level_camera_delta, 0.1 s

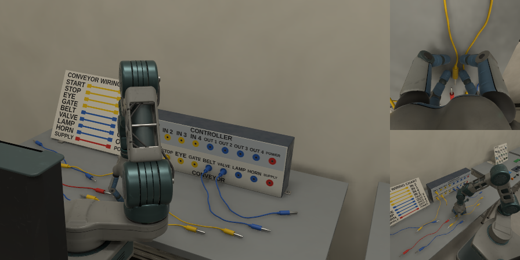R -179 802 1319, 0 100 0, -94 0 -34, 36, tips 0 -27 157, 27 0 158, 0 28 157, -28 0 157. Base. Camera 1625, 2 38 92, 100 -5 0

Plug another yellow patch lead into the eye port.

R501492499500500500499t500500500i501500500m500499500r500500500 B500500500
